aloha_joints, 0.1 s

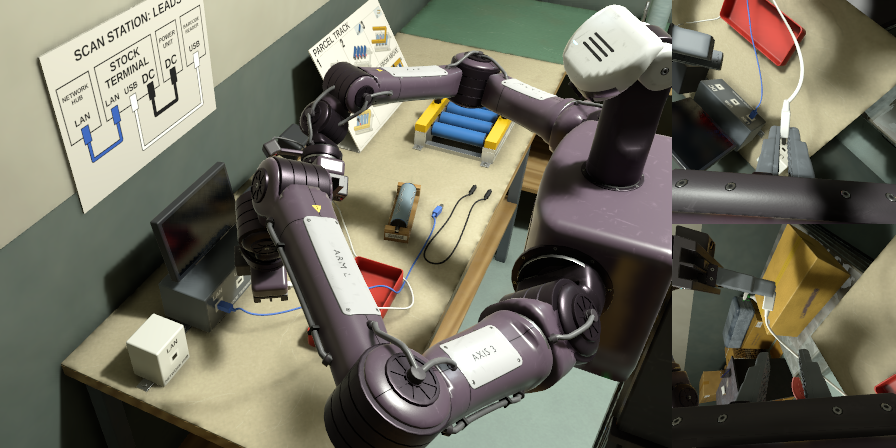R joints 89 28 -77 90 -56 41 126, 454 104 302, -33 79 -51, 53 -29 -80, 31. L joints 138 65 -117 115 -72 28 -2, 469 221 294, 21 -34 -92, -49 77 -40, 8. Torso joints 748. Base. Camera 54 849 1015, 34 -70 -63, -90 -44 0
[2.417, 1.130, -2.039, 2.011, -1.264, 0.490, -0.035, 0.07, 1.562, 0.486, -1.347, 1.571, -0.972, 0.717, 2.192, 0.28, 0.748, 0.000, 0.000, 0.000]

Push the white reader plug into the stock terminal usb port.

[2.411, 1.128, -2.037, 1.988, -1.253, 0.505, -0.087, 0.00, 1.438, 0.457, -1.227, 1.628, -0.888, 0.516, 2.467, 0.28, 0.748, 0.000, 0.000, 0.000]
